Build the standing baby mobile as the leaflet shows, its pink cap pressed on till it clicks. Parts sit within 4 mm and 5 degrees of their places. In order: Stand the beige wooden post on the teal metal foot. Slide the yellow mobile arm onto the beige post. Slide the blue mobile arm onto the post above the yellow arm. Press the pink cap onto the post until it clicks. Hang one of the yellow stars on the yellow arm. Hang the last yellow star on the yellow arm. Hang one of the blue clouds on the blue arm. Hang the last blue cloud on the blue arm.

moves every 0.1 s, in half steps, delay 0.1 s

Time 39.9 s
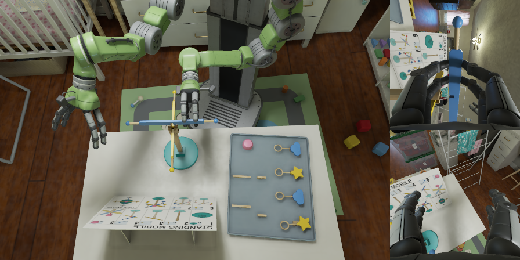C566 R401696337471571435409500542126t518426647i518574647m482574647r482426647e444703431 L482723358501500400501400500017t519517646i518484646m482483646r482517645e553744442

L502502501
hold
hold
L503504499
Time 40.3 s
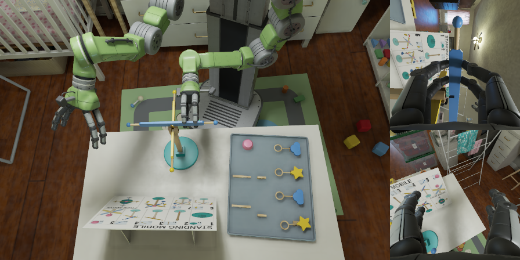C566 R401696337471571436409500542126t518426647i518574647m482574647r482426647e444703431 L482725357501500400500400500017t519517646i518484646m482483646r482517645e553744442

L503510499501500503500
L503512499
L502512501
L501512503
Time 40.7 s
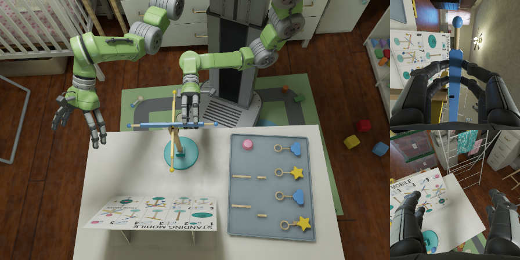C566 R401696337471571435409500542126t518426647i518574647m482574647r482426647e444703431 L482726357501500400501400500017t519517646i518484646m482483646r482517645e553745442

L501512503
L502514501
L502514501
L502512501
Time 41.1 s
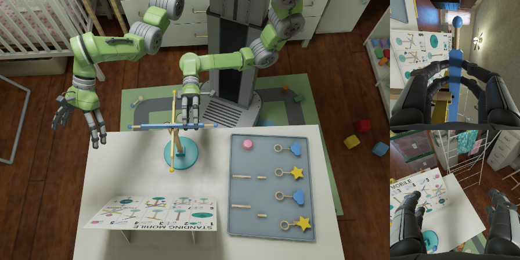C566 R401696337471571435409500542126t518426647i518574647m482574647r482426647e444703431 L482729357501500400501400500017t519517646i518484646m482483646r482517645e554745442

L501512503
L501514503
L504512502
L504512502
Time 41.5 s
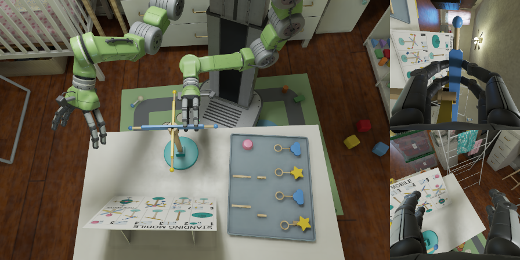C566 R401696337471571436409500542126t518426647i518574647m482574647r482426647e444703431 L482732357500500400501400500017t519517646i518484646m482483646r482517645e554745443

L502514501
L501514503
L502512501
L502510501
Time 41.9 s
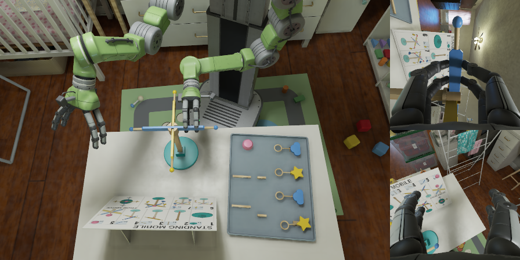C566 R401696337471571435409500542126t518426647i518574647m482574647r482426647e444703431 L482734357500500400501400500017t519517646i518484646m482483646r482517645e555745443

hold
hold
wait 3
L504502502
hold
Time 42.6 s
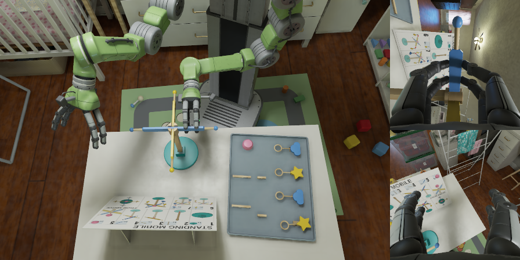C566 R401696337471571435409500542126t518426647i518574647m482574647r482426647e444703431 L482735357500500400501400500017t519517646i518484646m482483646r482517645e555745443

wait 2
Rt500506500i500495500m500495500r500505500 Lt500487495i500519492m500518493r500482492
Rt500511500i500489500m500489500r500511500 Lt500499500i500501500m500501500r500499500
Rt500511500i500489500m500489500r500511500 Lt500501500i500499500m500499500r500501500
Rt500509500i500489500m500489500r500511500 Lt500501500i500499500m500499500r500501500
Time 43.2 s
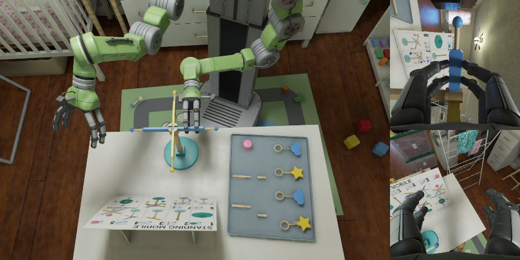C566 R401696337471571435409500542114t518435647i518565647m482565647r482435647e444703431 L482735357500500400501400500020t519519646i518482646m482482646r482518646e555745443

Rt500506500i500489500m500489500r500511500 Lt500502500i500499500m500499500r500501500
Rt500505500i500489500m500489500r500511500 Lt500502500i500498500m500498500r500502500
Rt500505500i500489500m500489500r500511500 Lt500509500i500490500m500491500r500509500
Rt500507500i500489500m500489500r500511500 Lt500508500
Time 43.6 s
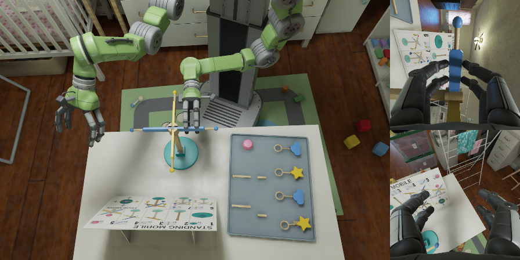C566 R401696337471571435409500542092t518444647i518552647m482552647r482448647e444703431 L482735357500500400501400500026t519521646i518480647m482479646r482521646e555745443

Rt500508500i500489500m500489500r500511500
Rt500508500i500496500m500496500r500504500 Lm500497500
Rt500508500i500496500m500496500r500504500
Rt500509500
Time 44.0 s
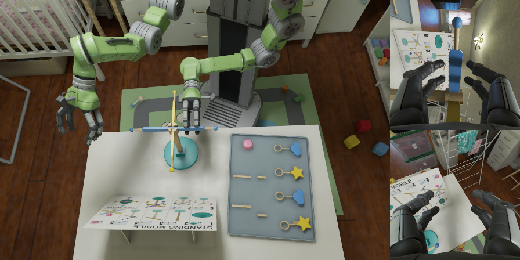C566 R401696337471571435409500542072t518453647i518542647m482542647r482458647e444703431 L482735357500500400501400500041t519529646i518471647m482472646r482528646e555745443

Rt500503500i500490499m500490499r500510499
Ri500499500m500498500r500502500
Rt500504499i500496499m500496499r500504499
Rt500503500i500503500m500503500r500497500
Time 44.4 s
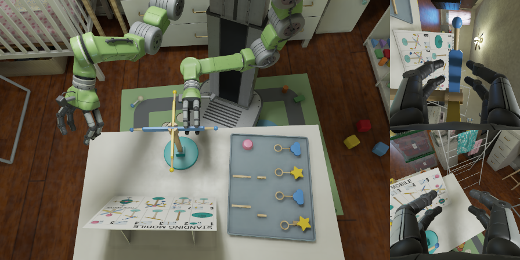C566 R401696337471571435409500542062t518458647i518537647m482536647r482464647e444703431 L482735357500500400501400500041t519529646i518471647m482471646r482528646e555745443

Rt500502500
hold
hold
hold
L502500517
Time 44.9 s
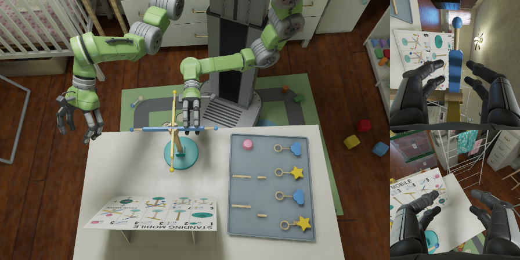C566 R401696337471571435409500542061t518461647i518539647m482538647r482462647e444703431 L482735357500500400501400500041t519529646i518471647m482471646r482528646e555745443

L503500545
L506506556505496512500
L513512543517488532500
L519518528526478548500
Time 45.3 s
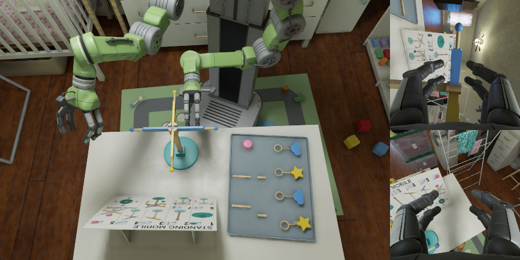C566 R401696337471571435409500542061t518461647i518539647m482538647r482462647e444703431 L483736365502504400508400497041t519529646i518471647m482471646r482528646e557745443

R502500501 L523526520529470559500
R514484499500494504500 L531532515528466566500
R536456497503486511500 L538538510525462566500
R557428497503480515500 L545544506522458564500
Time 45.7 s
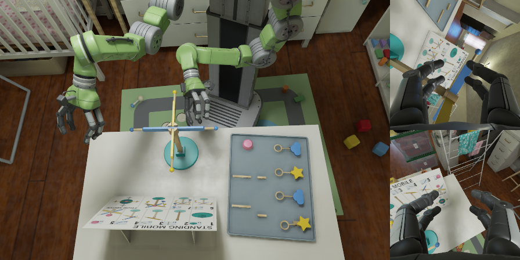C566 R403694337471570435408498539061t518461647i518539647m482538647r482462647e444703431 L489742369516528405552416484042t519529646i518471647m482471646r482528646e553745443

R570412497504478518500 L551548503517454564500
R577404497506478519500 L556548499515452563500
R583402495506478517500 L557546492512452561500
R586408497505478516500 L558542486507450561500
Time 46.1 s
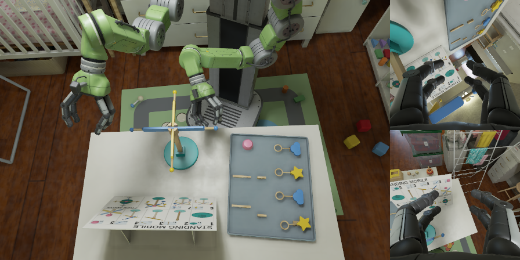C566 R418674336473569433404485523061t518461647i518539647m482538647r482462647e449693426 L500753369528550418587451499042t519529646i518471647m482471646r482528646e553745442

R592418503506480515500 L559538480504448559500
R602434510507480513500e549450481 L558532473502446558500
R612452516506480510500 L559528468499446559500
R616476521504482509500 L560524465498446558500
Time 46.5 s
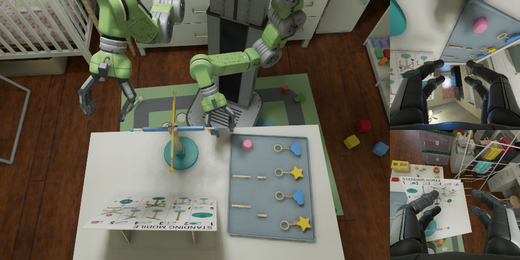C566 R438658336476569432404474507061t518461647i518539647m482538647r482462647e458680421 L513761364531566431593492535042t519529646i518471647m482471646r482528646e557745443

R620498527505486507500 L562520459497446555500
R619518533505488503500 L561516456495446554500
R615532536505488503500 L560510453494446556500
R610544536504490500500e555532524 L558506452492446555500e498498499
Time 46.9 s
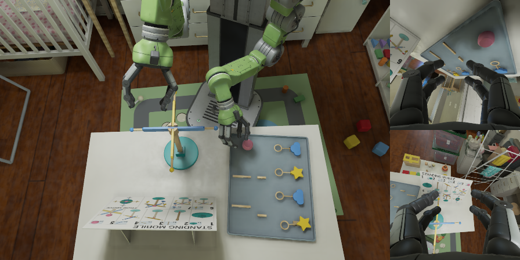C566 R464658342480570432405469496061t518461647i518539647m482538647r482462647e472680424 L526765355526577442567528568042t519529646i518471647m482471646r482528646e558745444

R606552535504492497500 L557500451492446555500e494500490
R602562535504492497500e544536540 L556496456492446555500e494500485
R600570534504492497500 L555490457491446554500e495500484
R594576533505492496500 L553484458491446554500e497496480
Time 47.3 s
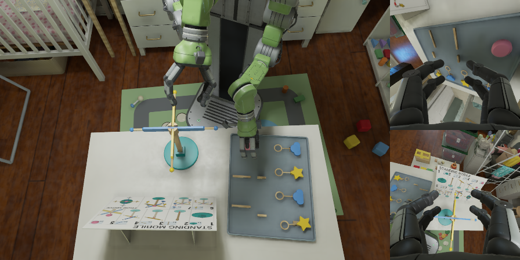C566 R488670349484572432405469489061t518461647i518539647m482538647r482462647e483688431 L538765344515583447518551585042t519529646i518471647m482471646r482528646e557745443

R587584529504492493500 L551482462492446555500e498496478
R579592527502494492500e510530519 L551476462492448557500e500496475
R572600523501494494500e513560539 L550474463492450557500e501498485
R564606521501494494500e507568538 L549468465493450558500
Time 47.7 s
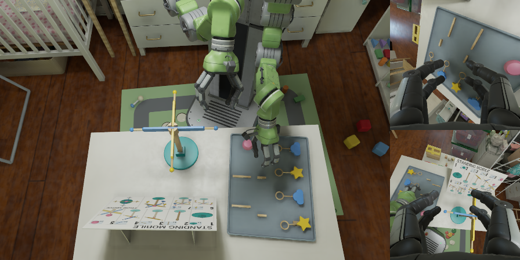C566 R507688354491574433405474484061t518461647i518539647m482538647r482462647e489699440 L549761335500584446462550578042t519529646i518471647m482471646r482528646e557744438

R556610519501496494500e500566537 L548466467493450558500e505492482
R549614518500496491500e500532521 L548464467493452558500e514494471
R546618516500496491500e494520524 L544464470493454558500e515496472
R542618514499496490500 L540468472494460552500
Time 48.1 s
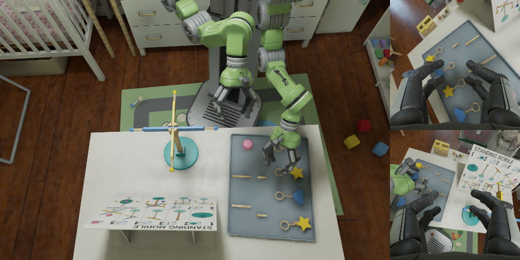C566 R519712357496575434404479481061t518461647i518539647m482538647r482462647e490713449 L559753327485578439420526554042t519529646i518471647m482471646r482528646e559742433

R540620515496494491500 L533474477496468544500
R540620515499494490500 L524482486497478530500
R541618513499496490500 L512490495498488517500
R541618513499496490500 L503498499
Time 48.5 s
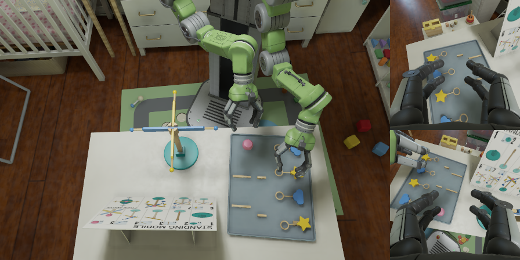C566 R528738360503574433404485478061t518461647i518539647m482538647r482462647e486723458 L565748322476571434406501534042t519529646i518471647m482471646r482528646e562741429

R538620514498496487500 L499500502499498502500
R534616512497496485500
R528610511495494479500
R518594508496494482500 L499502502
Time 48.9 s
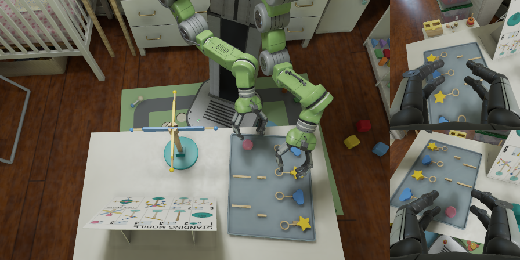C566 R537763362512573432403493476061t518461647i518539647m482538647r482462647e484731464 L566747322476570433406499533042t519529646i518471647m482471646r482528646e562741429

R509574505497496489500
R504548502
R499522502
hold
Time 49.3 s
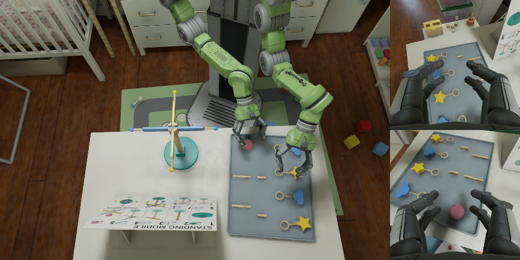C566 R539777362518571432404500473061t518461647i518539647m482538647r482462647e481736467 L565747322476570433406499533042t519529646i518471647m482471646r482528646e562741429

hold
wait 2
R498500504 L498500504
L495500504
hold
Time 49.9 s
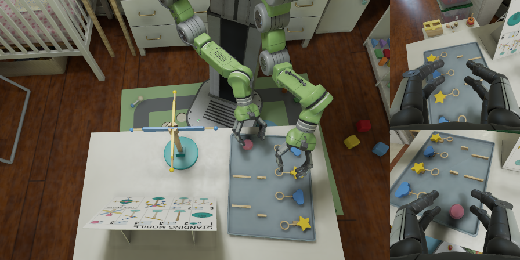C566 R539777362519570432404500473061t518461647i518539647m482538647r482462647e481736467 L565747322476570433406500533042t519529646i518471647m482471646r482528646e562741429

hold
hold
R496526503e500494500 Le498488504
R495550502
R493556501
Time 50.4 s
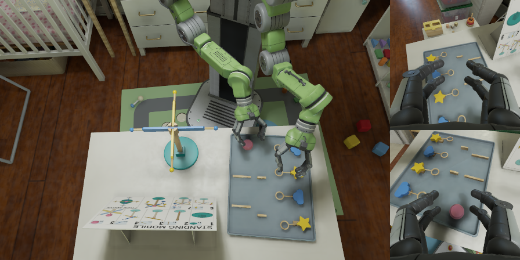C566 R539779362519571432404500473061t518461647i518539647m482538647r482462647e481735467 L565747322476570433406499533042t519529646i518471647m482471646r482528646e562740430

R496548500
R499542502
R499536502
R498522504
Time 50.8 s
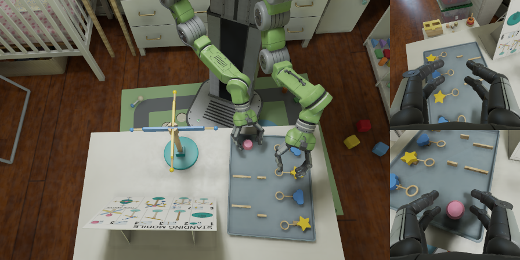C566 R538789362519570432404500473061t518461647i518539647m482538647r482462647e481736467 L565747322476570433406499533042t519529646i518471647m482471646r482528646e562740430

hold
hold
Rm500490501r500510501
Rm500494503r500506503
